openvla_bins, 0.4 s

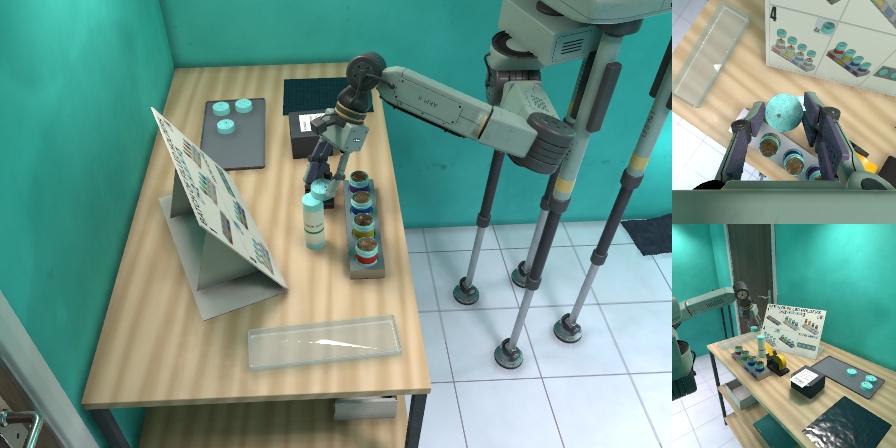R -27 -88 1268, -35 83 44, -61 -56 57, 49. Base. Camera 1031, -2 -71 -70

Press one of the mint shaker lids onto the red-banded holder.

160 169 105 128 115 115 83 128 128 128
